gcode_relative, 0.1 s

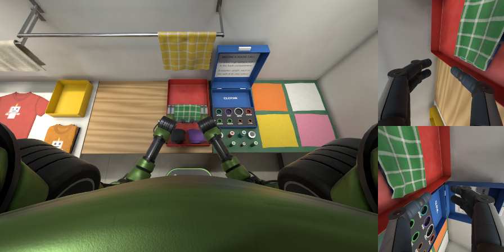R 521 -89 167, 88 -1 -47, 47 0 88, 37, tips 0 -28 146, 12 27 147, -12 26 147. L 521 106 166, 88 0 -47, -47 0 -88, 37, tips 0 28 145, 12 -26 147, -12 -27 147. Base. Head 0 69. Camera 88 0 1015, 36 0 -93, 0 -100 0

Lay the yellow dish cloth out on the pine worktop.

T1 G91 G1 X4.9 Y0.2 Z6.3 A0.0 B-3.4 C0.0 S37.3
T2 G91 G1 X4.2 Y1.3 Z5.7 A0.1 B-3.2 C0.0 S36.8
